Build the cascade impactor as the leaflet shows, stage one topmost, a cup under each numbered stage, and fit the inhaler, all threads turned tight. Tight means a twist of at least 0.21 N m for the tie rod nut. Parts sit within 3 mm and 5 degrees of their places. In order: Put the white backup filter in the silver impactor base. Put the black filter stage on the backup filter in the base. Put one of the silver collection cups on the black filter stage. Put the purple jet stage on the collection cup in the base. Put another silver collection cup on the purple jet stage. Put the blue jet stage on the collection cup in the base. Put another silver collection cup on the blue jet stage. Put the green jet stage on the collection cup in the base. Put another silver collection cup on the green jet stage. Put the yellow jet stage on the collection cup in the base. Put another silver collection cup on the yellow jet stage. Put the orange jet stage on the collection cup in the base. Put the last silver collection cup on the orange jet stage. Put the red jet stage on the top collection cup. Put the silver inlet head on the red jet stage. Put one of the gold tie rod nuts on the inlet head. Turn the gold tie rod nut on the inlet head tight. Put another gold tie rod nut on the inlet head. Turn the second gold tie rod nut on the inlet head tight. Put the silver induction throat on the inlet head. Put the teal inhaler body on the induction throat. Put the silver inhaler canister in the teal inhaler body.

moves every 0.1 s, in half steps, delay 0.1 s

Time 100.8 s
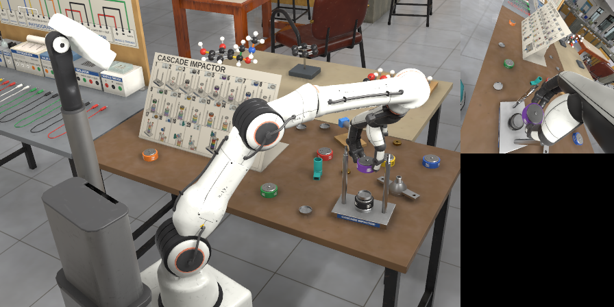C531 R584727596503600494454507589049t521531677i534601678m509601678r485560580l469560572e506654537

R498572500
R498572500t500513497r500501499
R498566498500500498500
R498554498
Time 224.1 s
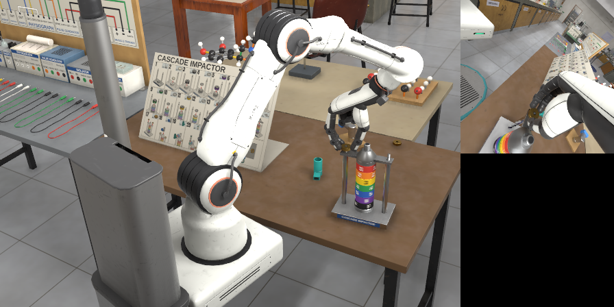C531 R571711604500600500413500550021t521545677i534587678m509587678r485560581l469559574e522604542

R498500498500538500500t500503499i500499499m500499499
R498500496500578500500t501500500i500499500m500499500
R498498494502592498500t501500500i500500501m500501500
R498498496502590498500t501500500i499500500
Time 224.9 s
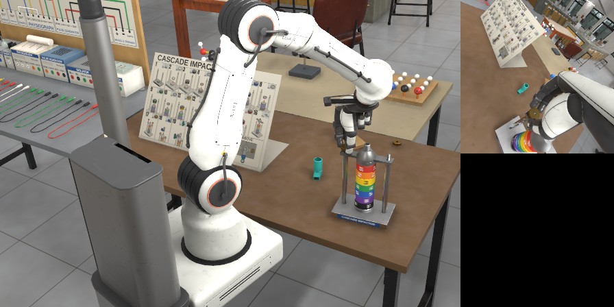C531 R570711604499600499508501600023t521544677i534588678m509588678r485560581l469559574e499590527

R496496498502568496500t500502500
R496498498500554496500m500498500
R498498498500542496500t501496500i499504500m500504500
R498498500500528496500t501495499i499505500m500505499r501500500l499500500
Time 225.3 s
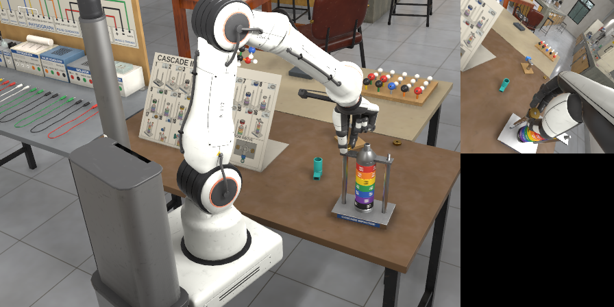C531 R570711603499600500550500587024t521543677i534589678m509589679r485560581l469559574e489588523

R498498498500506498500t501495499
R500498498500480498500t500498499i500501500r501499502l500499502
R502498498500460500500r500498506
R502498500500448500500t500501500r499499505l502497505
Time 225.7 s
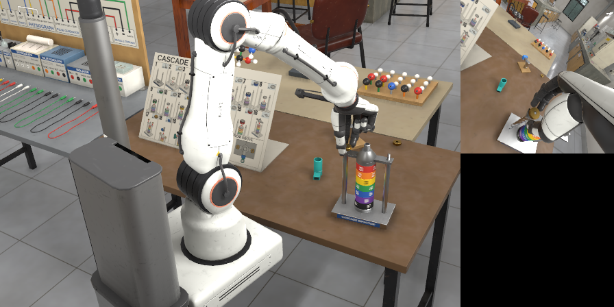C531 R570711603500600500541500591033t522539676i533593678m509593678r487558584l468558575e491588524

R500500500500440500500m500499500r499499503l501499504
R500500498500430500500r500500503
R502500498500416502500l500500502
R502500498500406504500r500500503l500500502
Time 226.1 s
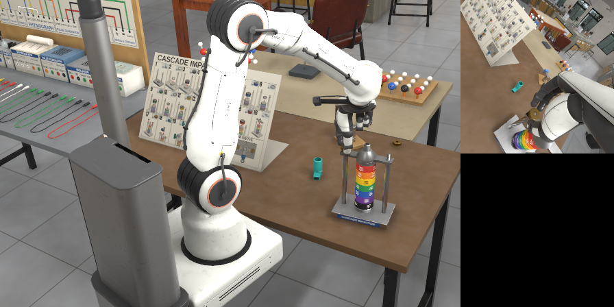C531 R570711604502600500488500599031t522540676i533593678m509593678r486558588l469557580e502591528

R502500498498406504500r500500503l500500502
R502500498498404502500t500503500i500496500m500496500r500499505l501499504
R500502500498406504500t500504500i500495500m500495500
R500502500498418504500
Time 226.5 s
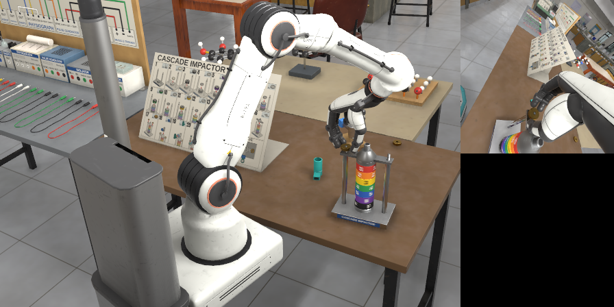C531 R571711604502600501420501560025t522543676i533589678m509589678r486557594l470555584e518600538

R500500500496450504500t499503500
R500500498496492504500t500501500
R498500496498542502500t500505499i500497499m500497499r500501497l500501498
R498500496500580500500t501509497i499495498m499495498r500500496l501501496
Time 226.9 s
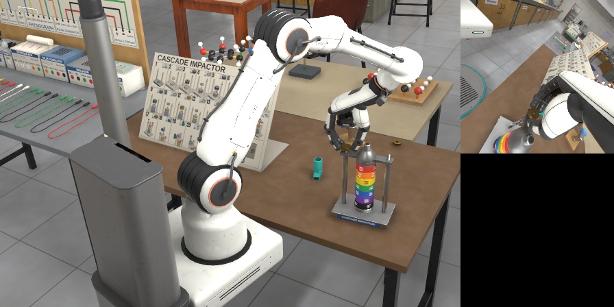C531 R571711604501600499420501560023t521544676i534588678m509588678r486557594l470555584e520602540

R498498496500592500500r500500496
R498496496502592500500t501509498i499494499m499494498r500500496l501501496
R498496496502592498500r500500496l501501497
R496496496502592496500m500496499r500500496l501501497
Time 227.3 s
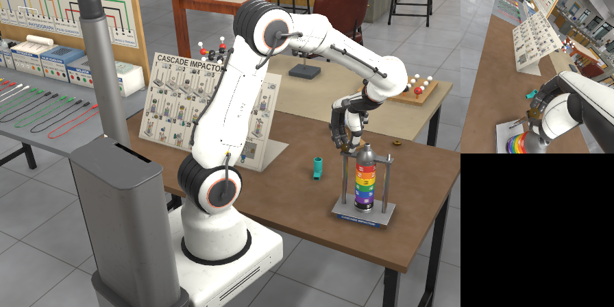C531 R570712604499600499486501599020t521545676i534587678m508586677r486557587l470557578e507593531

R496496498502588496500r500501496l500501497
R496496496502582496500t502509498r499501496l500501497
R496496498500566496500
R496498498500552496500t502507498i499496498r499501496l500501497
